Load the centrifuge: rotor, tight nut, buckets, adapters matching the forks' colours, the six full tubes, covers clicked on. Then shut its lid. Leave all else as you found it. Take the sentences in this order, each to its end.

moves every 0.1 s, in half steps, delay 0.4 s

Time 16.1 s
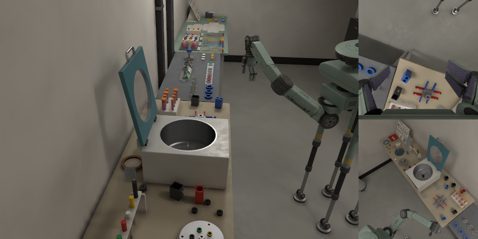C530 R613691711500600500524500403120e645672638

hold
R500496500
R500488500e500488500
R500474500e499472498
R500462500e499460498
R500452500e501454502
R500444500e503452505
R500446500e503452505
R500454500e501456502
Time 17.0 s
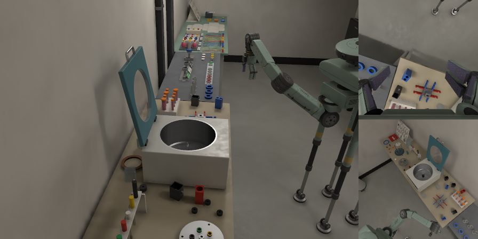C530 R613686711500600500524500403120e645667638

R500460500e500458500
R500460500e499458498
R500460500e499458498
R500460500e499460498
R500458500e500458500
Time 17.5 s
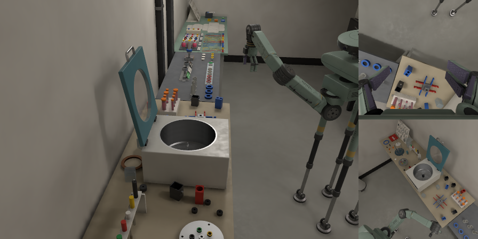C530 R613673711500600500524500403120e645655639

R500458500e500458500
R500456500e500456500
R500458500e500456500
R500458500e500456500
R500464500e499460498
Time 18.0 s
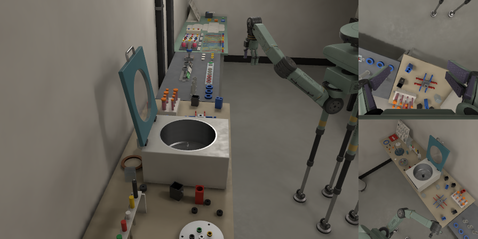C530 R613662711500600500524500403120e645644639

R500472500e496464493
R500486500e497480495
hold
hold
hold
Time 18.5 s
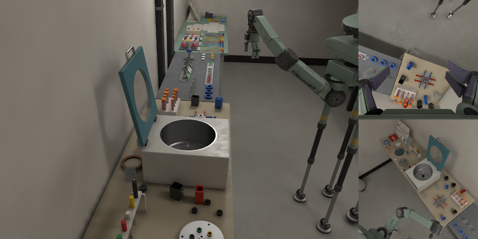C530 R613652711500600500524500403120e645633638

hold
hold
B503501499
B509503496
B518506492
B527508487
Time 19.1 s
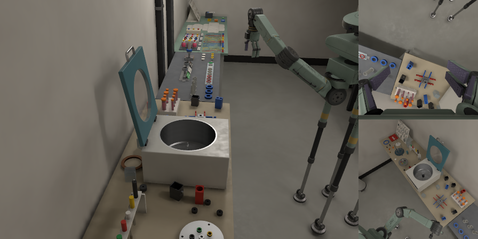C530 R613652711500600500524500403120e645632638

B535511484
B541513481
B549515477
B555516475
B561518472
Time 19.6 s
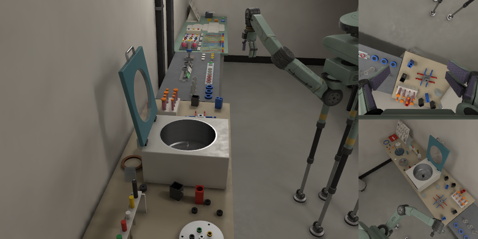C530 R606652711500600500521500402120e635632637

B564519471
R500500500 B566519469
B569520468
B571520467
B570521468
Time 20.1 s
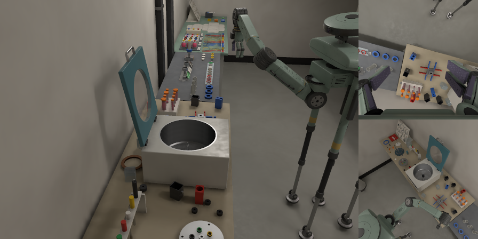C530 R586652711500600500512500401120e608632635

B569520468
B565519470
B562518471
B559518473
B552516476
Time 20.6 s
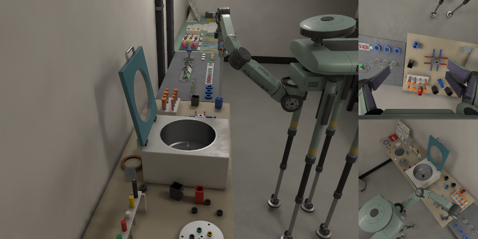C530 R561652715500600500500500400120e574632636

B545514479
B539512481
B532510485
B524507489
B515505493
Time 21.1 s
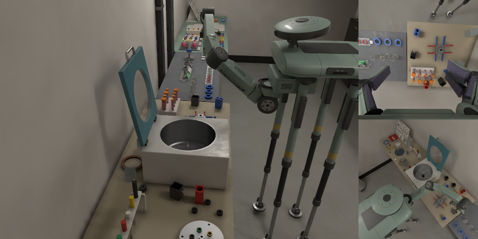C530 R541652720500600500491500400120e547632640

B507502497
hold
hold
hold
hold
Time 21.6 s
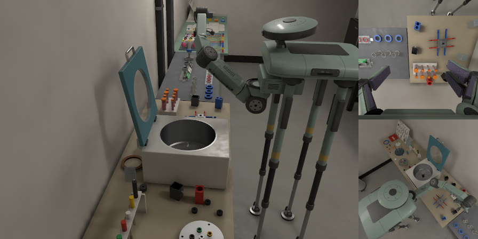C530 R534652722500600500487500401120e537632642

R500518488500500500460
R501538474500498500460
R501562458500498500460
R503574450500498500460
R504584444499496498460
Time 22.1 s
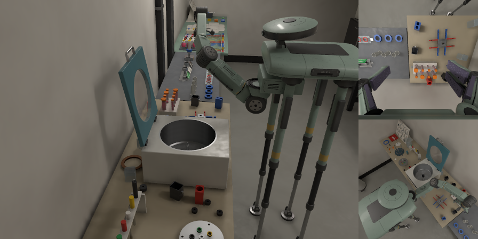C530 R534653721500600500487500401120e536633641

R501584443499496498460
R500586442499496498462
R503584442
R503584442500498500500
R503586442500496500500
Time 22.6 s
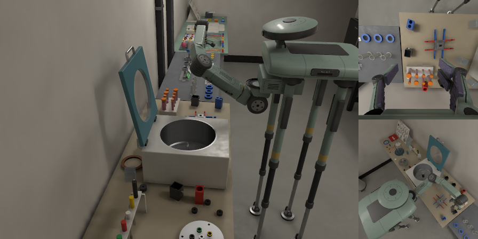C530 R534672708500600500490500400082e526641623

R503586442499496498500
R503584442499496498500
R500584442
R501584443500496500500
R502586445
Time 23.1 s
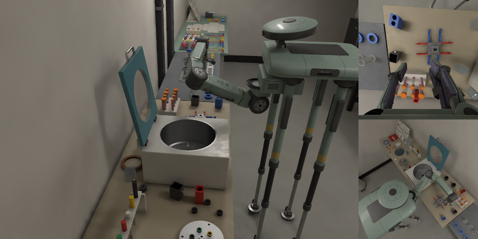C530 R535695693500600500493500400053e521651605

R502586448
R502574464499498498500
R503560477
R500536488
R500518496
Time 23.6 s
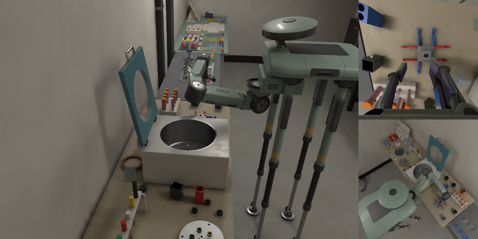C530 R535718678500600501496500400053e520663589

hold
R500502500
hold
hold
hold
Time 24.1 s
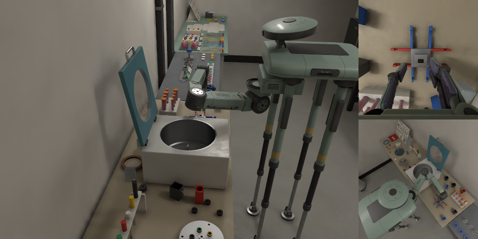C530 R536727675500600500496500400053e520668586

R497520495
R494540490
R491556489
R493560492
R498556497
R500544500
R500526500
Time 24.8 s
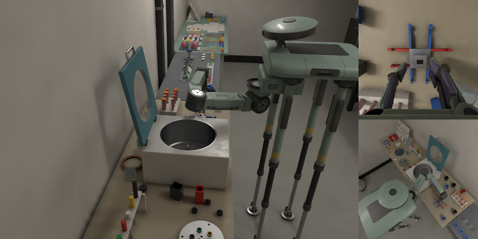C530 R535732674500600500496500400053e520671584

hold
hold
R500500500500500500473
hold
hold
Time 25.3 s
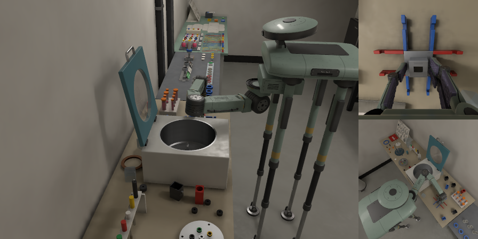C530 R534744673500600500496500400053e519676584

hold
hold
hold
hold
hold
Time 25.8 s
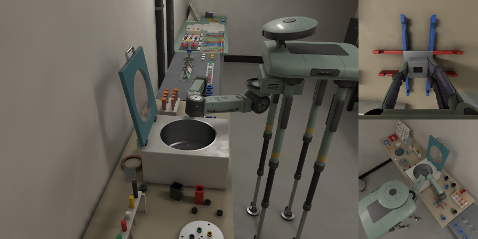C530 R534744673500600500496500400039e519676584

hold
hold
R501476497
R498450492
R493422476
R488406461500502500500
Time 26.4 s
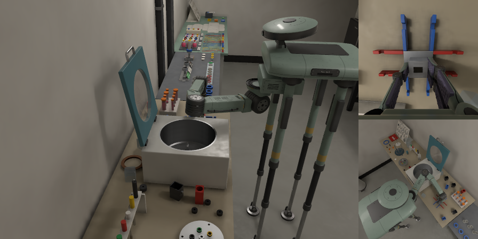C530 R534744673500600500496500400039e519676584

R484404446
R480406435
R479412429500502500500
R478414427
R478416427498502501500
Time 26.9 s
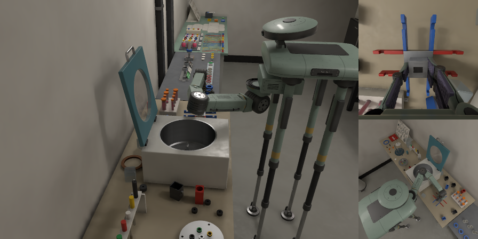C530 R532725666500600500496500400039e524667576

R477416425498502501500e550474443
R478418424500502500500e564454443
R476422421500502500500e566456447
R474432413e564472448
R473448407500502500500e570476449
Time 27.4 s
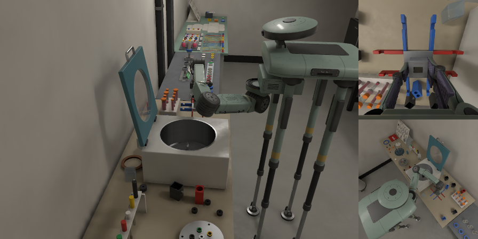C530 R526703647500600500494500400039e536661559

R471466401e570488449
R468476396498502501500e574490452
R467484394498504501500e570492458
R467484394e565496464
R470484395e564488471
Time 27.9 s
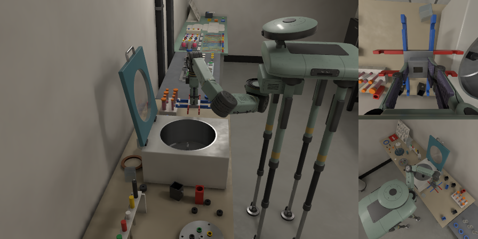C530 R519688624500600501492501400039e554654545

R470486395500502500500e557492478
R468486396e542504480
R467486394498502501500e528516484
R468488396497502499500e531498489
R471494401e532484495
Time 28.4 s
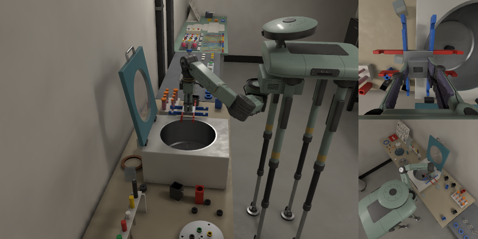C530 R510685597500600501489501401039e571652535

R475506419498502501500e525492495
R481520441e514510492
R491518468
R497508490
R499500503
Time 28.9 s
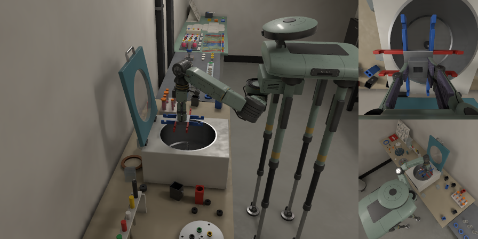C530 R502684570501600500487500401039e578653532

R499500503
hold
hold
hold
hold
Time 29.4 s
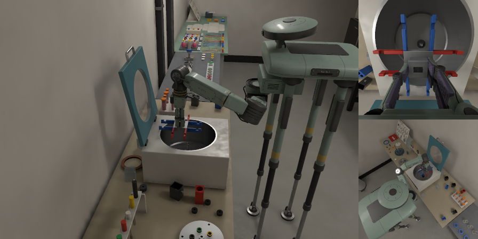C530 R501687566500600500487500401039e579655531

hold
R503494501
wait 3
R520508490
R538524482
R546546475
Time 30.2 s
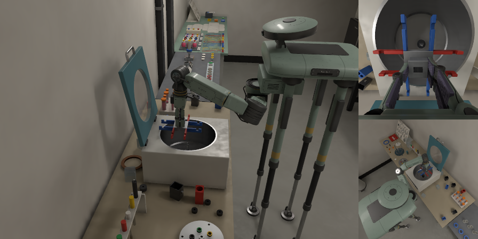C530 R501687567500600500487500401039e579655531

R539560479
R523568488502500499500
R510564497
R503554501
R500544500
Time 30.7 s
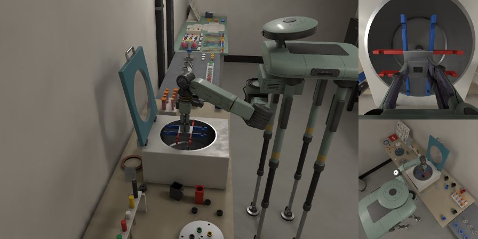C530 R509697562500600500487500401039e588661527

R500536500
R501534502
R500520500
hold
hold
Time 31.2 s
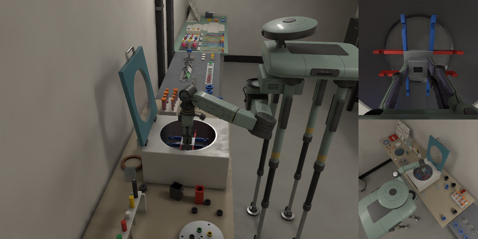C530 R510712562500600500487500401039e590669525

hold
R503508501
R503520501e502506499
R503524501e502508499
R503520501e502506499
R503516501e502506499
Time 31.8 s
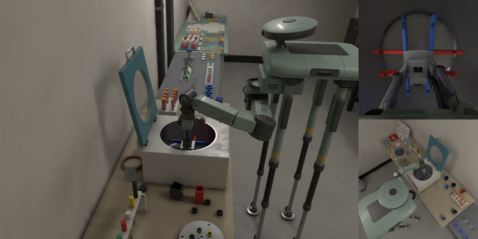C530 R510715562500600500487500401039e591671524

R503512501
R503508501
hold
hold
R503506501500500500514
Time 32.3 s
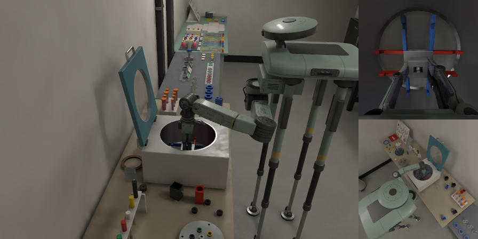C530 R510721562500600500487500401039e591674524

hold
hold
hold
hold
hold
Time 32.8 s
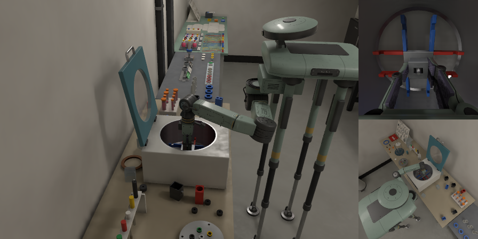C530 R510722562500600500487500401047e592674524

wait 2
R499474498500498500500
R498450497500492500500
R495444491501480502500
R492452486503470501495
R490468483503462501500
R487480482504460502500
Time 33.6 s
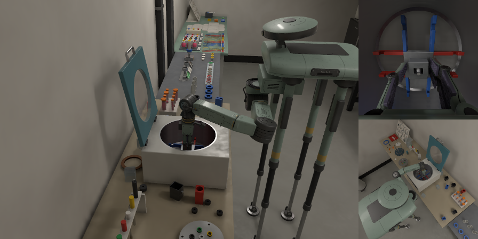C530 R510718562500600500488500401054e591671524

R490488483504462502500
R489488481504462502500
R489488481501460502500
R489488481503460501500
R490488483504460502500
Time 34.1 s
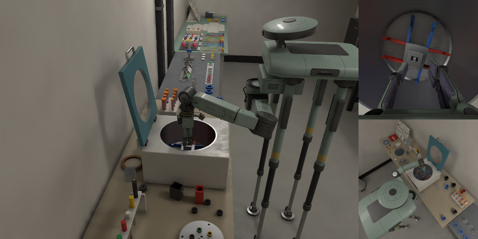C530 R508709558498600503519503402049e592667525

R490488483504460502500
R489488481504460502500
R489488481504462500500
R489488481504460500500
R490488483505460501500
